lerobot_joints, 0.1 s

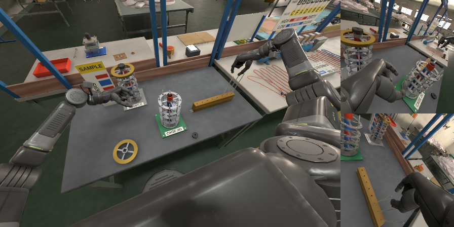R joints 53 69 -29 51 99 -81 -62, 468 -602 277, 4 3 -100, 81 58 5, 12, tips 15 28 125, 15 65 126, 7 43 74, -10 40 66, -21 39 59. L joints 51 32 -52 83 101 -52 14, 499 14 242, -41 -71 -58, -87 50 0, 29, tips 15 -16 125, 15 -76 125, 6 -44 74, -10 -40 66, -21 -39 60. Torso joints 344. Base. Head -21 54. Camera 65 -29 685, 53 -21 -82, -36 -93 0
{"right_j1.pos": 53.2, "right_j2.pos": 68.8, "right_j3.pos": -29.5, "right_j4.pos": 51.0, "right_j5.pos": 99.1, "right_j6.pos": -81.3, "right_j7.pos": -62.2, "right_grip.pos": 12, "right_thumb_x.pos": 14.7, "right_thumb_y.pos": 27.7, "right_thumb_z.pos": 124.7, "right_index_x.pos": 15.0, "right_index_y.pos": 65.5, "right_index_z.pos": 125.7, "right_middle_x.pos": 6.5, "right_middle_y.pos": 43.5, "right_middle_z.pos": 73.8, "right_ring_x.pos": -9.7, "right_ring_y.pos": 40.2, "right_ring_z.pos": 65.7, "right_little_x.pos": -21.1, "right_little_y.pos": 38.9, "right_little_z.pos": 59.3, "left_j1.pos": 51.0, "left_j2.pos": 32.0, "left_j3.pos": -52.2, "left_j4.pos": 83.1, "left_j5.pos": 101.3, "left_j6.pos": -52.3, "left_j7.pos": 13.8, "left_grip.pos": 30, "left_thumb_x.pos": 14.9, "left_thumb_y.pos": -16.3, "left_thumb_z.pos": 124.6, "left_index_x.pos": 15.3, "left_index_y.pos": -76.4, "left_index_z.pos": 125.1, "left_middle_x.pos": 6.1, "left_middle_y.pos": -43.7, "left_middle_z.pos": 74.1, "left_ring_x.pos": -9.6, "left_ring_y.pos": -40.3, "left_ring_z.pos": 65.8, "left_little_x.pos": -21.0, "left_little_y.pos": -38.9, "left_little_z.pos": 59.7, "t1.pos": 344.4, "forward.pos": 0.0, "left.pos": 0.0, "turn_left.pos": 0.0, "pan.pos": -21.0, "tilt.pos": 54.4}

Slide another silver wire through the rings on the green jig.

{"right_j1.pos": 52.7, "right_j2.pos": 68.7, "right_j3.pos": -29.4, "right_j4.pos": 51.0, "right_j5.pos": 99.2, "right_j6.pos": -80.9, "right_j7.pos": -62.3, "right_grip.pos": 11, "right_thumb_x.pos": 14.7, "right_thumb_y.pos": 30.7, "right_thumb_z.pos": 124.7, "right_index_x.pos": 15.0, "right_index_y.pos": 62.4, "right_index_z.pos": 125.7, "right_middle_x.pos": 6.5, "right_middle_y.pos": 43.6, "right_middle_z.pos": 74.0, "right_ring_x.pos": -9.8, "right_ring_y.pos": 40.2, "right_ring_z.pos": 65.6, "right_little_x.pos": -20.9, "right_little_y.pos": 38.9, "right_little_z.pos": 59.3, "left_j1.pos": 51.0, "left_j2.pos": 32.0, "left_j3.pos": -52.2, "left_j4.pos": 83.1, "left_j5.pos": 101.3, "left_j6.pos": -52.3, "left_j7.pos": 13.8, "left_grip.pos": 30, "left_thumb_x.pos": 14.9, "left_thumb_y.pos": -16.4, "left_thumb_z.pos": 124.6, "left_index_x.pos": 15.2, "left_index_y.pos": -76.4, "left_index_z.pos": 125.1, "left_middle_x.pos": 6.1, "left_middle_y.pos": -43.7, "left_middle_z.pos": 74.3, "left_ring_x.pos": -9.7, "left_ring_y.pos": -40.4, "left_ring_z.pos": 65.1, "left_little_x.pos": -20.8, "left_little_y.pos": -38.8, "left_little_z.pos": 59.8, "t1.pos": 344.4, "forward.pos": -0.1, "left.pos": 0.2, "turn_left.pos": 0.0, "pan.pos": -21.0, "tilt.pos": 54.4}
